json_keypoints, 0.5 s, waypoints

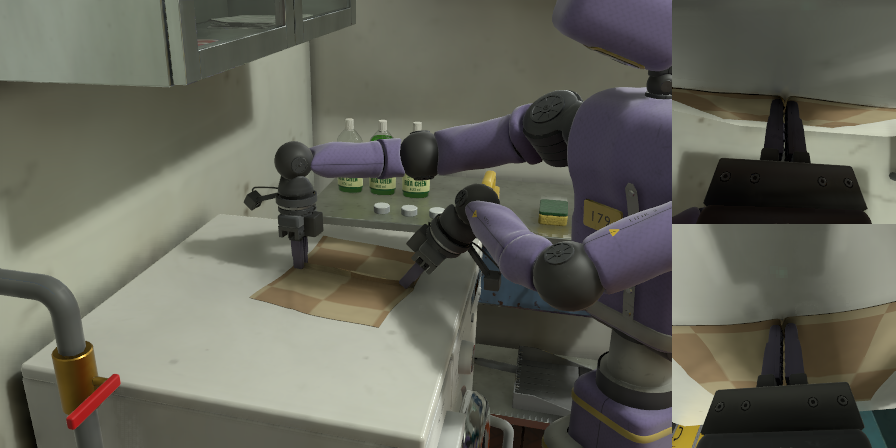R 373 -415 864, -1 2 -100, -81 -59 0, 2. L 254 -256 866, 33 -50 -80, 83 56 0, 2. Camera 813 580 1358, -42 -83 -37, -89 46 -2
{"right": {"points": [374.4, -417.8, 983.6, 381.7, -408.4, 863.6, 363.8, -421.5, 863.6]}, "left": {"points": [214.3, -196.4, 962.2, 263.4, -249.7, 865.9, 245.1, -262.1, 866.0]}}

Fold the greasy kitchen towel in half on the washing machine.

{"right": {"points": [374.3, -418.0, 980.5, 380.5, -409.1, 860.5, 364.3, -420.9, 860.5]}, "left": {"points": [215.0, -196.8, 959.0, 263.9, -249.4, 862.2, 245.4, -261.9, 862.2]}}
